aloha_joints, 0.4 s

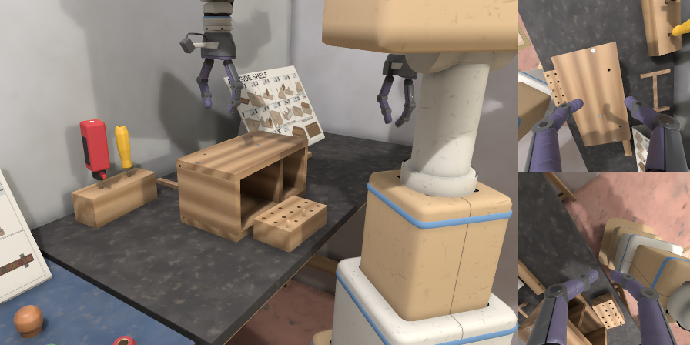R joints 87 -5 -111 108 -72 -10 11, 245 -51 213, 0 0 -100, -98 -19 0, 17, tips 0 -17 146, 0 17 147. L joints 98 59 -114 127 -74 -7 8, 282 353 259, -1 1 -100, 85 52 -1, 62, tips 0 39 146, 0 -39 146. Torso joints 678. Base. Camera -578 477 430, 91 -22 -36, -24 -97 0
[1.714, 1.037, -1.991, 2.218, -1.297, -0.115, 0.131, 0.49, 0.000, 0.039, 0.146, 0.000, -0.039, 0.146, 1.514, -0.085, -1.929, 1.892, -1.249, -0.168, 0.199, 0.14, 0.000, -0.017, 0.146, 0.000, 0.017, 0.147, 0.678, 0.000, 0.000, 0.000]

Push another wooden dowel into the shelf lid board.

[1.714, 1.038, -1.991, 2.219, -1.297, -0.115, 0.132, 0.49, 0.000, 0.040, 0.146, 0.000, -0.039, 0.147, 1.514, -0.086, -1.929, 1.893, -1.250, -0.169, 0.201, 0.14, 0.000, -0.017, 0.146, 0.000, 0.018, 0.147, 0.678, -0.001, 0.006, 0.131]
